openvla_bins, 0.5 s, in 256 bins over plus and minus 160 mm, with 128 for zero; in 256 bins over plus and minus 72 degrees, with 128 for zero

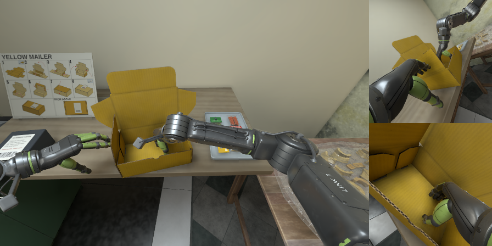R -86 106 607, -2 76 65, -47 -58 66, 56, tips 14 12 124, 21 84 125, 4 83 125, -12 84 122, -27 87 109. L -275 108 497, 47 35 81, -62 79 2, 96, tips 16 10 124, 21 -103 125, 4 -103 126, -12 -99 123, -28 -96 107. Base. Head -3 41. Camera 1355, 0 -76 -66

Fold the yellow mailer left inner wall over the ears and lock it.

128 128 128 128 128 128 155 128 128 128 128 128 128 128 128 128 128 128 128 128 128 128 140 118 128 132 133 126 197 128 115 129 128 138 129 128 138 128 128 134 128 128 134 131 128 128 128 128 128
